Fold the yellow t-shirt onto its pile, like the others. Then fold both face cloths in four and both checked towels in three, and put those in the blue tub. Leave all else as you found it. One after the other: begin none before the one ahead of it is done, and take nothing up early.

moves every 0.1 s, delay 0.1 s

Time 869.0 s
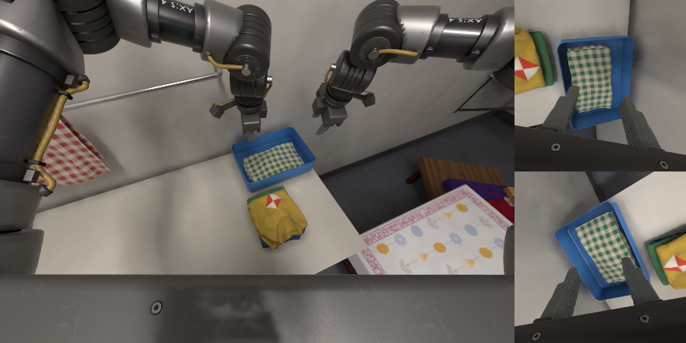C556 R551603364497595532509532406052e606521319 L495603359497595530491469595053e442512323 E500556

R494467473501508500500e489453485 L493468490502509500500
R493467474501508500503e486453483 L493467490502509500503
R492467473502509499500e483451480 L493467489502508500500
R492467473502509499500e483458480 L494468489502508500500
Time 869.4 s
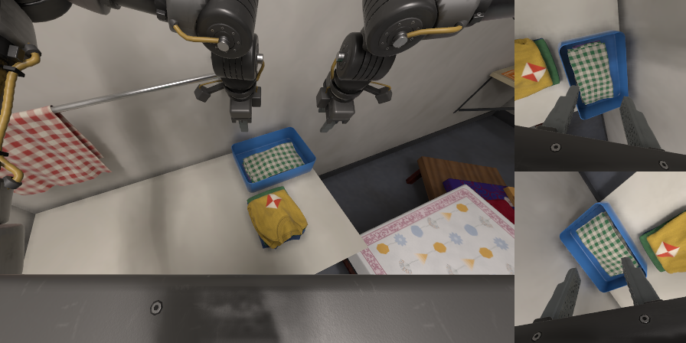C556 R548589353501594535497535406052e601500311 L492588355502594534504466594056e434502318 E500556

R491468473502509500500e484463479 L494469490502509500500
R491468474502509500500e482461476 L494469490502509499500
R490468473501508499500e481463475 L494469490502509499500
R489469473501508499500e483470476 L493469489502508500500
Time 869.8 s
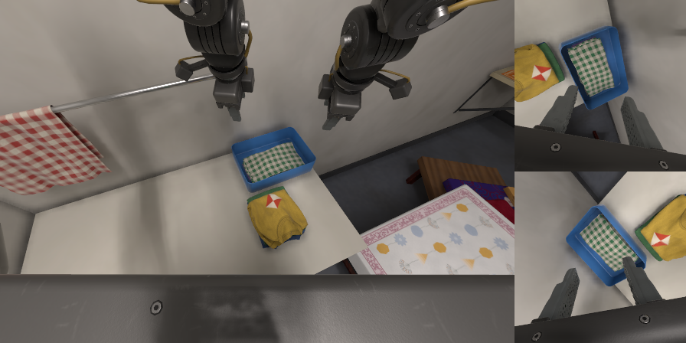C556 R545575341507592538484538409055e593484301 L490575350507593537516463591056e426493312 E500556

R489468473502509500500e484473476 L492468490502508500500
R489469474502508500500 L494469490502508500500
R489472476502507500500 L495473490502508500500
R490476479501507500500 L496476492502507500500
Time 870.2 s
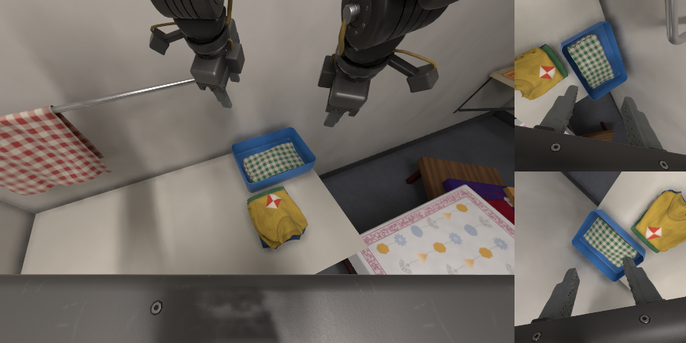C556 R540561330512591540474541413055e587473291 L487561346512591539527459587056e419487305 E500556

R492481484501506499500 L496481495501505500500
R493487489500504499500 L497487496501504500500
R496493495
L500499500
